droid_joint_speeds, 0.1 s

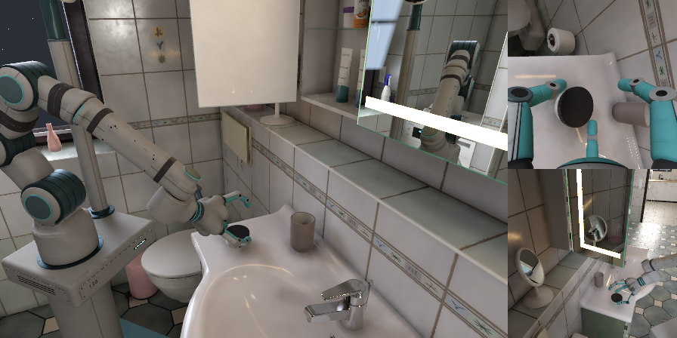R joints -14 -33 60 102 78 41 -52, 434 275 927, 33 75 -58, 91 -8 41, 106, tips 0 -63 179, 54 31 179, -55 32 179. Camera 816 -493 1500, -36 84 -41, 92 38 -2

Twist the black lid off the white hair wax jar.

[-0.56, 0.37, -0.90, 0.24, -1.48, -0.40, 1.72, 0.49, 0.000, -0.041, 0.000, 0.000, 0.000, 0.000, -0.043, 0.026, 0.000]
